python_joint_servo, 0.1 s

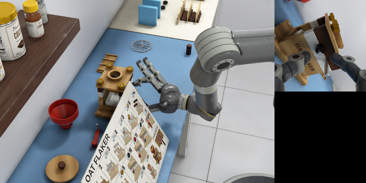R joints -43 75 -21 123 66 -104 83, 646 87 110, 99 -4 -10, 7 -41 91, 37, tips 0 -30 176, 30 122 159, 0 30 178, -30 122 159. Torso joints 908. Base. Camera 236 1090 1098, 28 -68 -67, -93 -38 -1
arm.servo_j([-0.748, 1.302, -0.369, 2.152, 1.157, -1.812, 1.441])
arm.gripper.move(0.037)
arm.move_thumb(0.000, -0.030, 0.176)
arm.move_index(0.030, 0.122, 0.159)
arm.move_middle(0.000, 0.030, 0.178)
arm.move_ring(-0.030, 0.122, 0.159)
torso.move(0.908)
base.move(0.000, 0.000, 0.000)

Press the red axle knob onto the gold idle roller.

arm.servo_j([-0.784, 1.176, -0.363, 2.268, 1.008, -1.565, 1.159])
arm.gripper.move(0.036)
arm.move_index(0.030, 0.125, 0.157)
arm.move_middle(0.000, 0.029, 0.179)
arm.move_ring(-0.030, 0.125, 0.157)
base.move(0.000, 0.000, 0.001)
